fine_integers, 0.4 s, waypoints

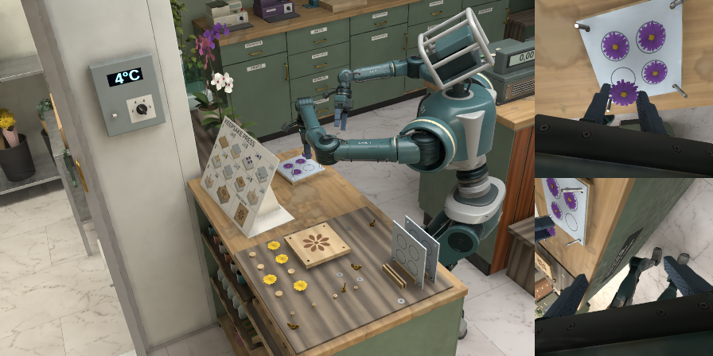R 526 -93 970, -16 55 -82, 19 -80 -57, 110. L 551 134 950, -1 1 -100, 62 -78 -1, 39. Base. Camera -447 1700 2034, 52 -67 -54, -82 -57 -9
52575,-9315,96982,-25182,-3064,1339,11000,55082,13366,94965,-29559,-10321,84,3908,0,0,0

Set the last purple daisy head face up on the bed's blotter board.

52568,-9315,96978,-25182,-3064,1337,11000,55120,13500,91042,-29567,-10318,82,3639,0,-26,2
